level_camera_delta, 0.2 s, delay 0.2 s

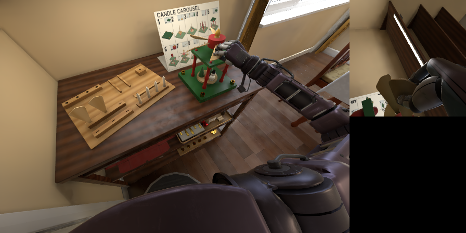R 166 261 467, -49 34 80, -65 -76 -8, 1, tips 13 31 104, 17 43 106, 3 45 104, -10 40 102, -23 40 91. Base. Camera 484, 0 84 54, 100 0 0

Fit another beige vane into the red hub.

R464502514500546499499t500506498i500495498m500500500r500499500 B500500500
